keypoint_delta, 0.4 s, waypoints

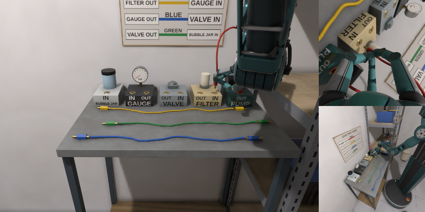R 229 276 777, -55 52 66, -27 -85 44, 1, tips 0 -2 147, 11 6 152, -11 6 153. Base. Camera 384, 0 45 90, 100 0 0

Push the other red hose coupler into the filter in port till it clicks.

R500502500499496502502504498t500502498i483490489m517490489 B500500500
